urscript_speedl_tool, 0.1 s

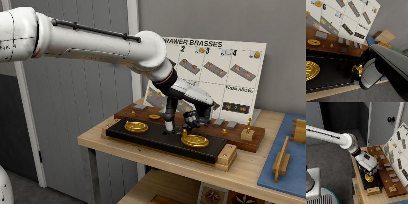R 81 410 780, 0 100 0, 86 0 50, 6, tips 25 47 154, 25 85 157, 9 64 105, -14 58 93, -30 57 83. Base. Camera 471, -1 37 93, 100 3 0

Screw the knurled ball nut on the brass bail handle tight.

speedl(in_tool([0.000, 0.000, 0.000, 0.00, 0.00, 0.00]), a=5)
rq_move(248)
set_thumb([0.000, 0.000, 0.000])
set_index([0.000, 0.000, 0.000])
set_middle([0.000, 0.000, 0.000])
set_ring([0.000, 0.000, 0.000])
set_little([0.000, 0.000, 0.000])
set_base([0.000, 0.000, 0.00])
